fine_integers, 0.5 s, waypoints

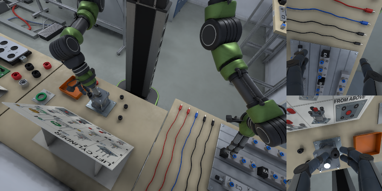R 496 -50 127, -1 -6 -100, -19 -98 6, 27, tips 0 -23 146, 12 21 146, -12 22 146. L 442 594 139, 0 0 -100, -100 0 0, 126, tips 0 75 145, 12 -74 147, -12 -74 147. Base. Camera 807 267 726, -56 -12 -82, -35 93 10
49650,-5035,12736,30672,-2976,-92,2706,0,-2266,14563,1151,2149,14641,-1152,2151,14645,44203,59390,13927,22199,-22186,4,12610,0,7519,14543,1152,-7410,14652,-1152,-7410,14652,0,0,0

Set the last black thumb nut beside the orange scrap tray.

49644,-5050,12643,30676,-3031,-77,1673,0,-1766,14563,1151,1649,14641,-1151,1651,14644,44150,59345,13977,22199,-22186,2,12610,0,7519,14542,1151,-7410,14652,-1152,-7410,14652,-31,-43,-2
